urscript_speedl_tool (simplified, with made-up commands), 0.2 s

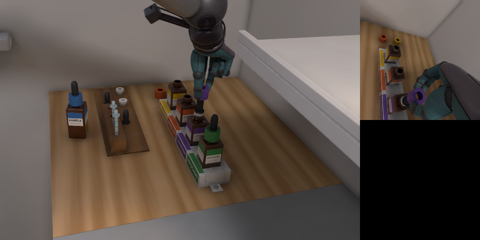R 71 364 712, -1 100 0, 34 1 94, 25, tips 15 25 125, 24 65 125, 6 66 125, -10 42 58, -22 41 52. Base. Camera 534, 4 53 85, 100 -7 0

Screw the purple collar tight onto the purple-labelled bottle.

speedl(in_tool([0.000, 0.000, 0.000, 0.00, 0.00, 0.00]), a=5)
rq_move(227)
set_thumb([0.000, 0.000, 0.000])
set_index([0.000, 0.000, 0.000])
set_middle([0.000, 0.000, 0.000])
set_ring([0.000, 0.000, 0.000])
set_little([0.000, 0.000, 0.000])
set_base([0.000, 0.000, 0.00])
